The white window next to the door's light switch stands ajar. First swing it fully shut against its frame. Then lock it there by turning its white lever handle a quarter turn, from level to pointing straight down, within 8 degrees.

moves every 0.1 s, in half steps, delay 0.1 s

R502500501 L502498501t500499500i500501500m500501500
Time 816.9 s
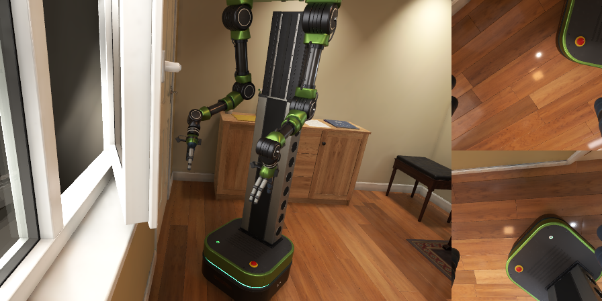C519 R465643599495600493489506599126t500425646i512574647m488574647e529551667 L552643527489599498556508583126t500575645i512426647m488426647e593554580

L497492497499500502500t500495500i500505500m500505500
L489480491495500503500t500494500i500506500m500506500
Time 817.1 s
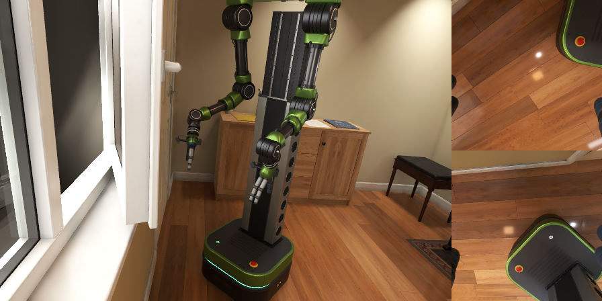C519 R466643599495600494489506599126t500425646i512574647m488574647e529551667 L552643527489599498556508583126t500575646i512427647m488427647e593554580

L475460480488500508500t500492500i500505500m500505500
L463434467481502513500t500492502i500505501m500505501
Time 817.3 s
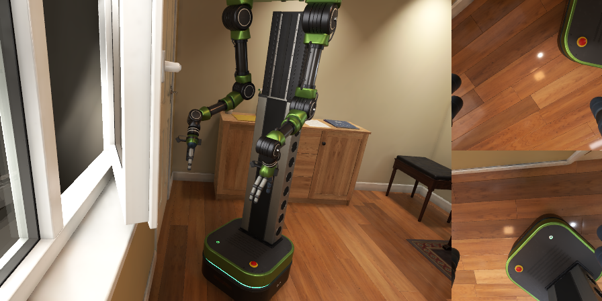C519 R466643599495600494489506599126t500425646i512574647m488574647e529551667 L551642527488599497556509583123t500571646i512430647m488430647e593554580

L450414457475502518500t500497500i500503500m500503500
L444400449471502520500t500491500i500511500m500511500
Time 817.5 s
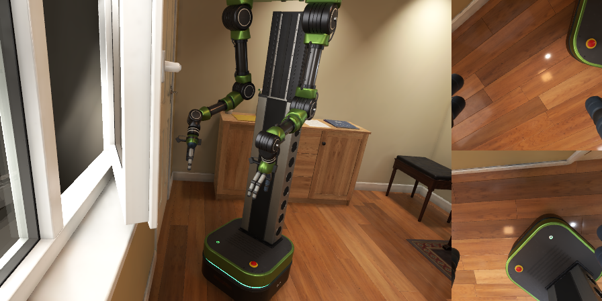C519 R466643599495600494489506599126t500425646i512574647m488574647e529551667 L547636523484598491555516582115t500565646i512433647m488433647e594554581

L439396448469502522500t500491499i500510499m500510499
L439394448471502520500t500490499i500510499m500510499
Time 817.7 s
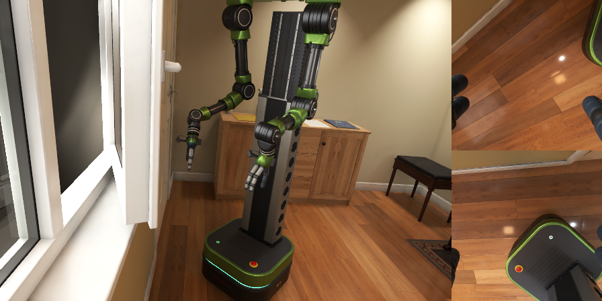C519 R466643599495600494489506599126t500425646i512574647m488574647e529551667 L542627518478596483555527579105t500561646i512439647m488439647e595554583

L439394448471502520500t500490499i500511499m500511499
L441392446471502520500t500493500i500505500m500505500
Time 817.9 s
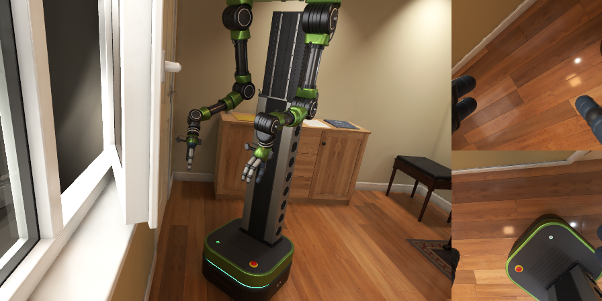C519 R466643599495600494489506599126t500425646i512574647m488574647e529551667 L537618514473593475553536576093t500555646i512445646m488445646e595554583

L441392449472502521500t500492501i500507501m500507501
L441390449472500521500t500496500i500505500m500505500
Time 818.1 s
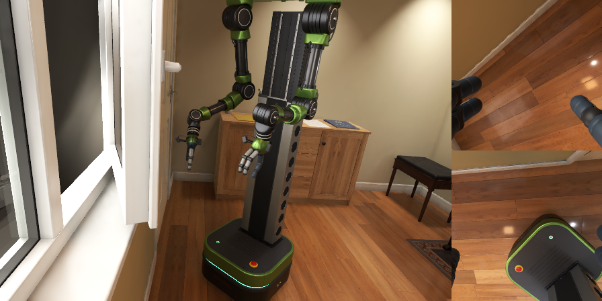C519 R466643599495600494489506599126t500425646i512574647m488574647e529551667 L532609509467589468551545573084t500550646i512450646m488450646e595554582

L442390450472500521500t500490500i500512500m500512500
L442390450471502520500t500489500i500512500m500512500
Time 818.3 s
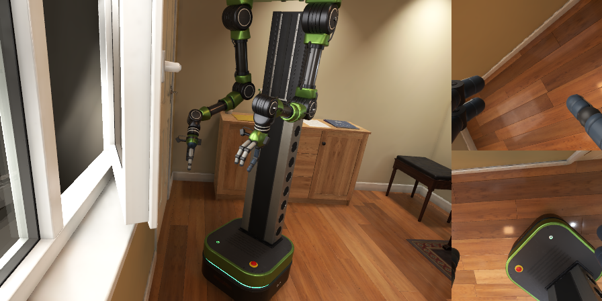C519 R466643599495600494489506599126t500425646i512574647m488574647e529551667 L527600505462584461548554569077t500547646i512453647m488453647e594554581

L444390452471502520500t500489500i500512500m500512500
L442390450471502520500t500488500i500512500m500512500
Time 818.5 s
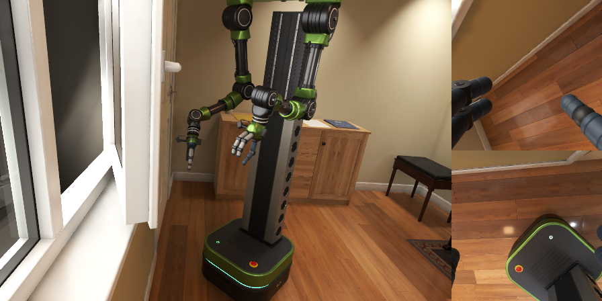C519 R466643599495600494489506599126t500425646i512574647m488574647e529551667 L522591500457578455546562564062t500540646i512461647m488461647e592554579

L444390452472500521500t500488500i500512500m500512500
L443388453471502523500t500487500i500512500m500512500
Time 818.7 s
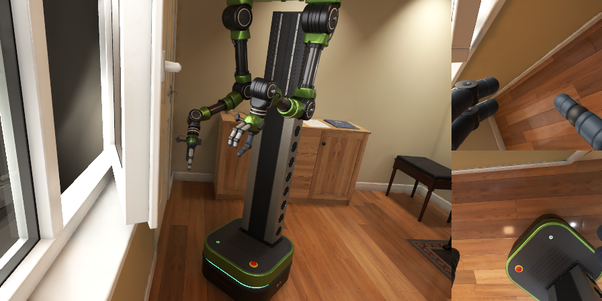C519 R466643599495600494489506599126t500425646i512574647m488574647e529551667 L516582496453571449542570558049t500533646i512467647m488467647e590554577

L444388454469502522500t500487500i500512500m500512500
L444388454469502522500t500496499i500506500m500506500
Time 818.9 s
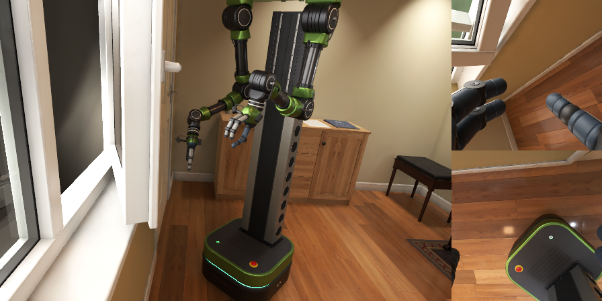C519 R466643599495600494489506599126t500425646i512574647m488574647e529551667 L511572492448564443537577552034t500526646i512474647m488474647e588554575

L446388453471500520500t500491497i500507498m500507498
L446386453472500521500t500495500i500504500m500504500
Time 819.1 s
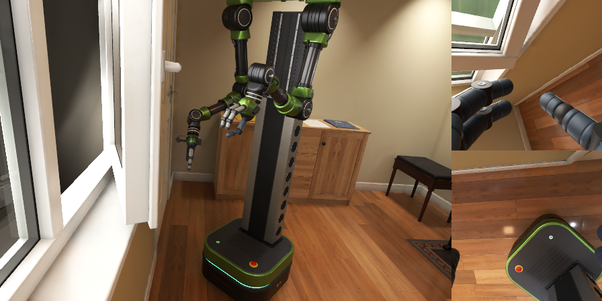C519 R466643599495600494489506599126t500425646i512574647m488574647e529551667 L506563487444556438533583545026t500521646i512479647m488479647e586553572

L444386454472500521500t500496500i500505500m500505500
L446388456471502520500t500498501
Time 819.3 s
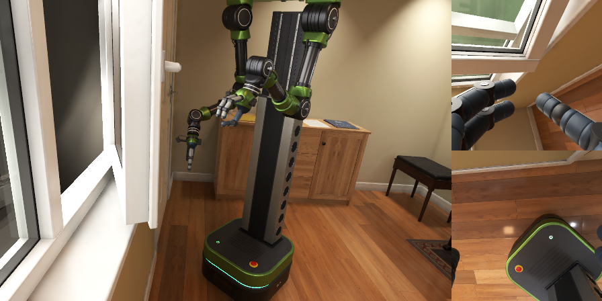C519 R466643599495600494489506599126t500425646i512574647m488574647e529551667 L502553483441547434528588538018t500517645i512482646m488482646e582553569

L446388456471502520500t500496500i500504500m500504500
L446386456471502520500i500505500m500505500
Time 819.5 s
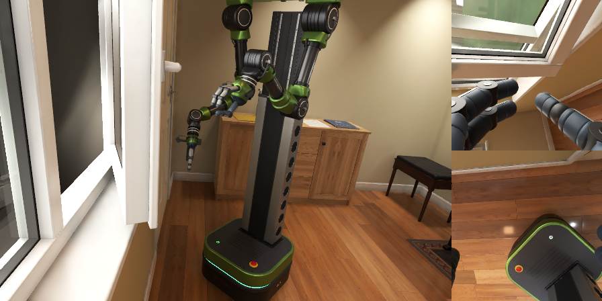C519 R466643599495600494489506599126t500425646i512574647m488574647e529551667 L497544479439538431523592531016t500516645i512484646m488484646e579552566

L446384456472500521500t500496500
L446386456472500521500t500496500i500505500m500505500
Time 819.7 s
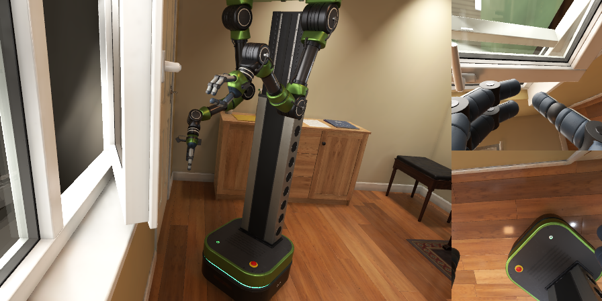C519 R466643599495600494489506599126t500425646i512574647m488574647e529551667 L493536476437531429519595525011t500514645i512486646m488486646e575550562

L450392459474500520500t500496500i500505500m500505500
L455400463475500518500t500496500i500505500m500505500
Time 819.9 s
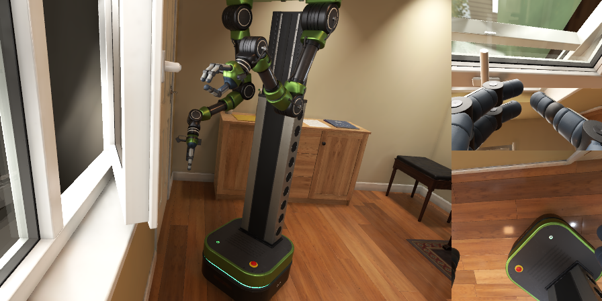C519 R466643599495600494489506599126t500425646i512574647m488574647e529551667 L487524471435519427512598516006t500511645i512489646m488489646e571549559

L464418471479500514500t500496500i500505500m500505500
L476442478484500510500t500496500i500505500m500505500
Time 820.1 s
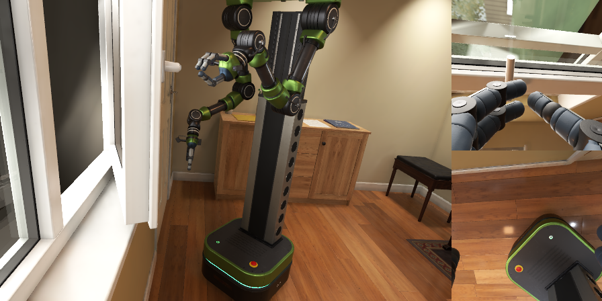C519 R465643599495600494489506599126t500425646i512574647m488574647e529551667 L483516468434511426507599509000t500509645i512492647m488492647e568547556

L486464489t500495498i500505498m500505498
R502498501 Lt500487493i500510495m500510495
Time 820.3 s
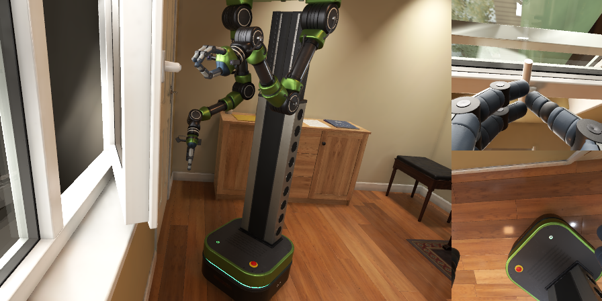C519 R465643599495600494489506599126t500425646i512574647m488574647e529551667 L481511466434506425504600504000t500507645i512494647m488494647e565545554

Lt500480489i500516492m500516492
Lt500482490i500514493m500514493
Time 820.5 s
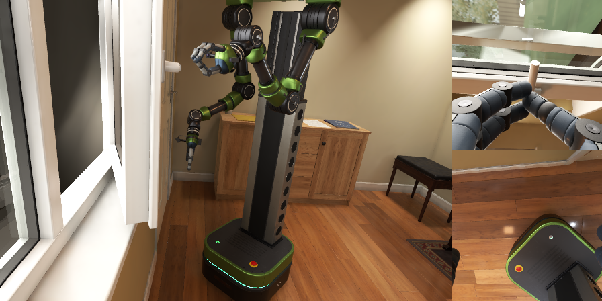C519 R466643599495600494489506599126t500425646i512574647m488574647e529551667 L480510466434505425503600503000t500505644i512496645m488496645e564545553

Lt500490495i500508496m500508496
Lt500497499i500503499m500503499
Lt500503501i500498501m500498501
hold
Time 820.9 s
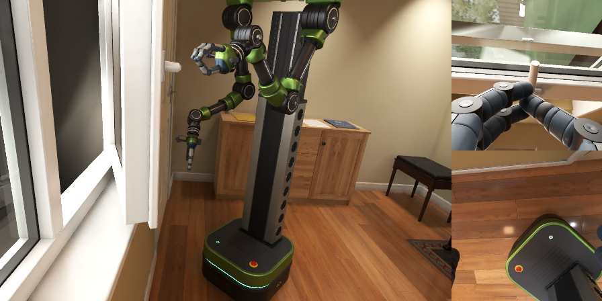C519 R466643599495600494489506599126t500425646i512574647m488574647e529551667 L480510466434505425503600503000t500502643i512497645m488497645e564545553

L503498503
L505498504
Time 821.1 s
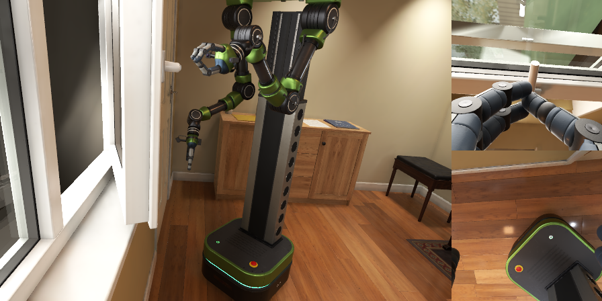C519 R466643599495600494489506599126t500425646i512574647m488574647e529551667 L480510466434505425503600503000t500505644i512496646m488496646e564545553

hold
hold
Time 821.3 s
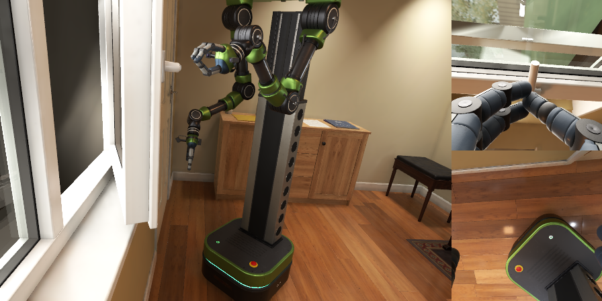C519 R466643599495600494489506599126t500425646i512574647m488574647e529551667 L480510466434505425503600503000t500505644i512496646m488496646e564545553

hold
L501498498i500501500m500501500
L496496489t500499501
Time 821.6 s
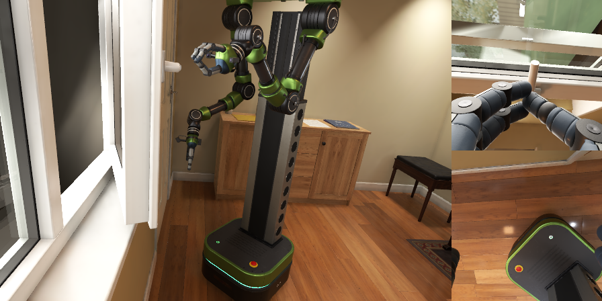C519 R466643599495600494489506599126t500425646i512574647m488574647e529551667 L481510466434505425503600503000t500505644i512496646m488496646e565545553

L487494474499500502500
L471490448497500503500t500499500
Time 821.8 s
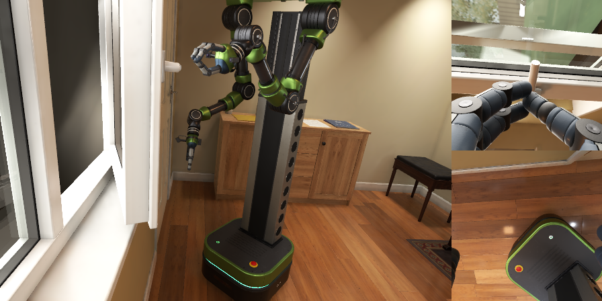C519 R466643599495600494489506599126t500425646i512574647m488574647e529551667 L480509465434505425503600503000t500505644i512496646m488496646e564545553

L457488423496498505500
L441486408495498503500t500499499i500502499m500502499
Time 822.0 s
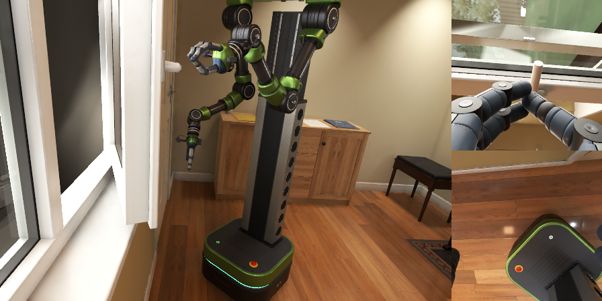C519 R466643599495600494489506599126t500425646i512574647m488574647e529551667 L478509462434504425503600503000t500504645i512496646m488496646e563543551

L434486407495496503500
L434488423495496503500t500499500
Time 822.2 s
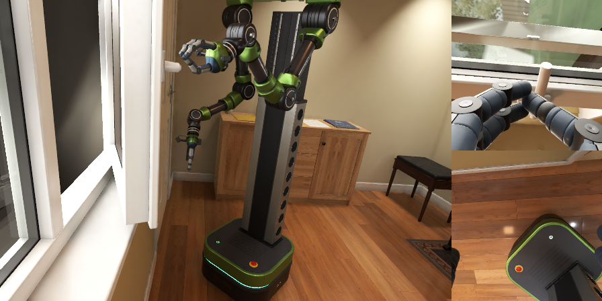C519 R466643599495600494489506599126t500425646i512574647m488574647e529551667 L472508452434502425501600501000t500504644i512496646m488496646e559540546

L439492442496498505500
L443494459496504505500
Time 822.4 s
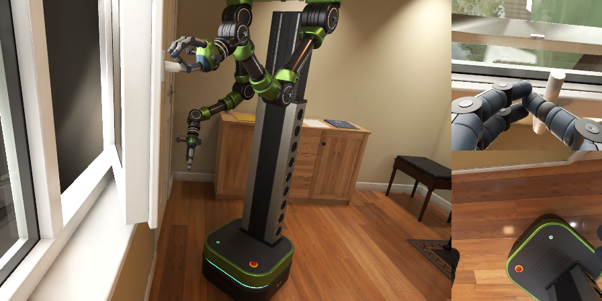C519 R465643599495600494489506599126t500425646i512574647m488574647e529551667 L466507445435500424500600500000t500504644i512496646m488496646e555536541

L444496467497510503500
L442498470499516502500
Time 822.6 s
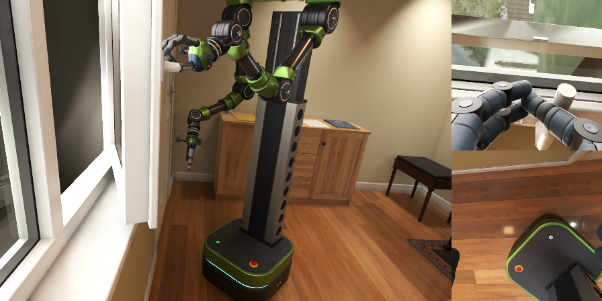C519 R466643599495600494489506599126t500425646i512574647m488574647e529551667 L462506442434498425499600499000t500503644i512496646m488496646e552533539

L433502466500518500500
L423504465500520500500
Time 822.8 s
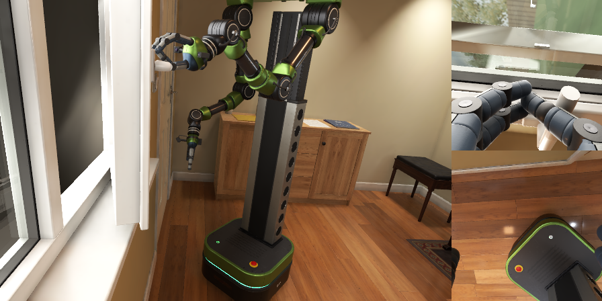C519 R466643600495600493489506599126t500425646i512574647m488574647e529551667 L457506440431498428498600498000t500503644i512496646m488496646e550530536

L417504466500522500500
L414502469500524500500
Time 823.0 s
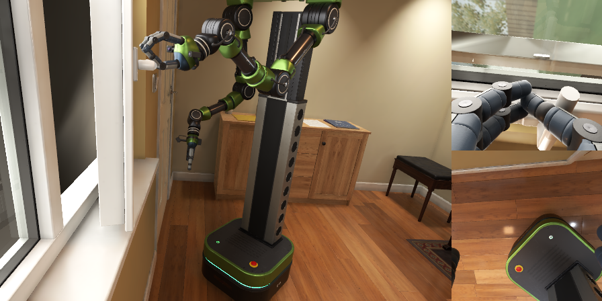C519 R466643599495600494489506599126t500425646i512574647m488574647e529551667 L450506436427498432498600498000t500503644i512496646m488496646e547526533

L415502472500524500500
L419500475500524500500
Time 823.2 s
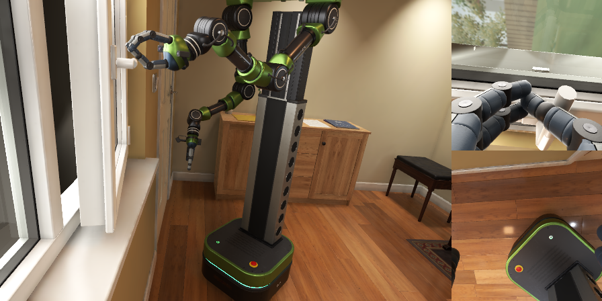C519 R465643599495600494489506599126t500425646i512574647m488574647e529551667 L444507434424498436498600499000t500503644i512496646m488496646e544520529

L424498479500522500500
L437498485500518500500
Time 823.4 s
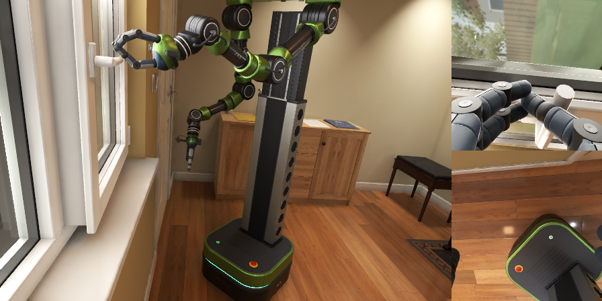C519 R465643599495600494489506599126t500425646i512574647m488574647e529551667 L437507432419498441498600499000t500503644i512496646m488496646e540514525

L452496489500514500500
L468496495
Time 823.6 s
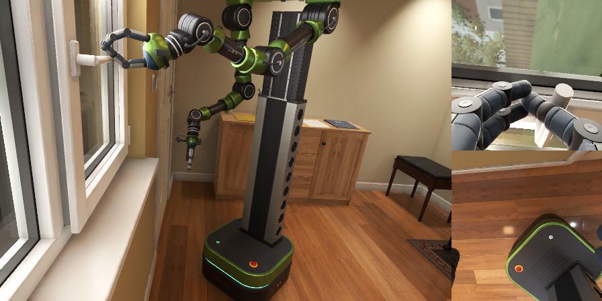C519 R465643599495600494489506599126t500425646i512574647m488574647e529551667 L430507430415498447498600499000t500504644i512496646m488496646e537507522

L478496498500506500500
L489498501
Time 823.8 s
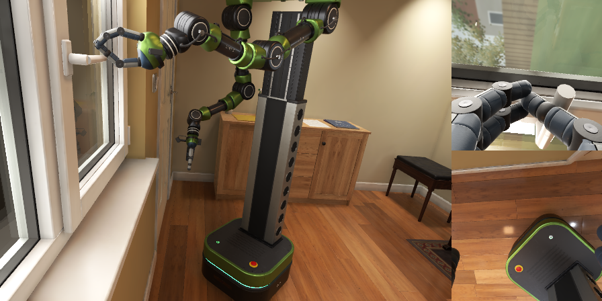C519 R466643599495600494489506599126t500425646i512574647m488574647e529551667 L427507429414497449498600499000t500503644i512496646m488496646e535502521

hold
hold
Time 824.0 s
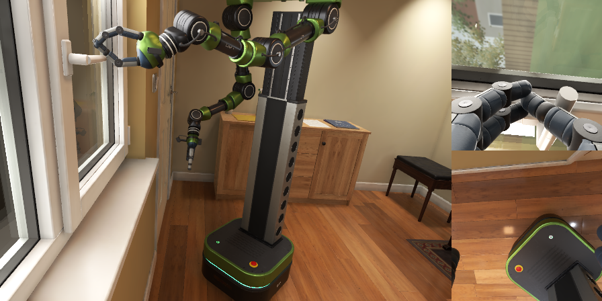C519 R466643599495600493489506599126t500425646i512574647m488574647e529551667 L427506429414498450498600499000t500503644i512496646m488496646e535500520

L496502502
Li500501500m500501500
